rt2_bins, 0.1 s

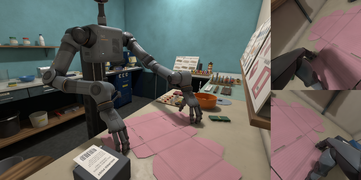R 530 -351 843, -12 3 -99, 97 -20 -12, 96, tips 17 -13 122, 29 106 123, 6 109 124, -18 107 121. L 696 44 843, -11 7 -99, -84 53 13, 96, tips 17 13 122, 29 -106 123, 6 -111 124, -18 -107 121. Base. Camera 876 -664 1204, -59 75 -30, 79 62 -1

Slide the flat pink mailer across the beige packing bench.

0 119 130 128 127 129 139 0 128 128 128 128 128 128 128 128 128 128 128 128 121 130 128 127 127 131 0 128 128 128 128 128 128 128 128 129 128 128 128 128 128 128
